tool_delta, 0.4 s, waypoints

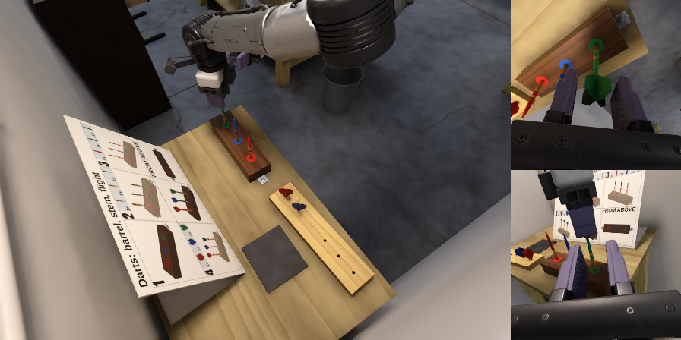R -93 545 683, -44 -15 -88, -89 0 45, 24. L -128 546 550, 0 100 -1, 22 1 97, 40. Camera 702, -6 86 51, 100 6 0

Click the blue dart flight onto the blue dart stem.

R500500500 L495496476500500503500
